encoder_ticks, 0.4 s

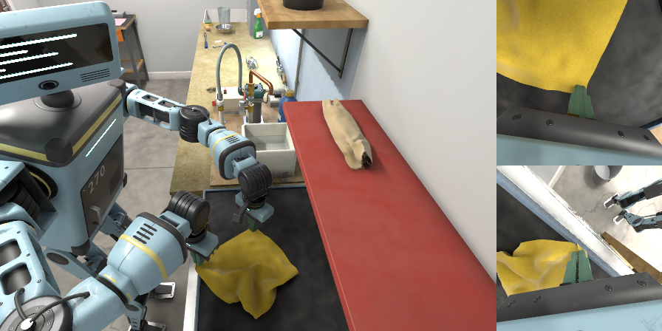R joints 106 49 -91 114 -90 89 1, 425 -215 50, -1 0 -100, -90 44 1, 2. L joints 100 -12 -86 40 83 -89 -79, 561 -70 13, 0 0 -100, -76 65 0, 0. Torso joints 483. Base. Camera 590 -599 746, -6 74 -67, 100 9 0
3251,2603,1010,3349,1027,3063,2064,2,3181,1911,1067,2503,2989,1039,1154,0,483,0,0,2048

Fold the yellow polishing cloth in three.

3252,2603,1010,3350,1027,3063,2064,4,3183,1912,1069,2506,2989,1035,1155,4,483,0,0,2048
